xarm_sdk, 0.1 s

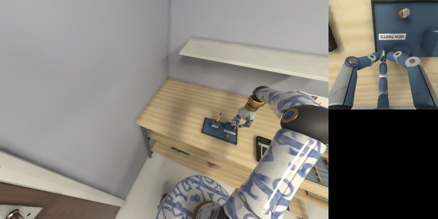R 601 -63 70, 0 0 -100, 50 87 0, 17, tips 0 -16 147, 14 9 147, -15 8 147. Base. Camera 12 183 694, 61 28 -74, 41 -91 0
arm.set_servo_cartesian([600.9, -62.8, 69.9, -179.9, -0.2, 150.2])
arm.set_gripper_position(101)
arm.move_thumb(0.0, -15.7, 146.6)
arm.move_index(14.3, 8.5, 146.8)
arm.move_middle(-14.7, 8.4, 146.7)
base.move(0.0, 0.0, 0.0)

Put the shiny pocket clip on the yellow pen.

arm.set_servo_cartesian([601.0, -62.7, 67.2, -179.9, -0.2, 150.2])
arm.set_gripper_position(0)
arm.move_thumb(0.0, -10.9, 146.6)
arm.move_index(9.8, 5.5, 146.8)
arm.move_middle(-10.3, 6.0, 146.7)
base.move(0.1, -0.1, 0.0)
